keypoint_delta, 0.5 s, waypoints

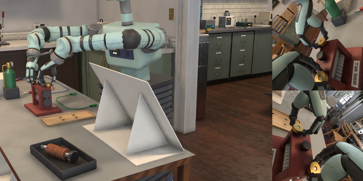R -492 360 1594, 0 100 1, -12 1 -99, 20, tips 12 23 104, 18 56 105, 4 56 104. L -405 359 1531, 1 100 -1, 100 -1 -4, 20, tips 14 -24 104, 18 -56 105, 3 -56 105. Base. Camera 496, 0 25 97, 100 0 0

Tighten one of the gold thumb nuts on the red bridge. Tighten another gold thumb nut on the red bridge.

R499499499517501472484500525t504524491i499485495m500495498 L501500498469500484523499522t500477492i499515495m501508497 B500500500
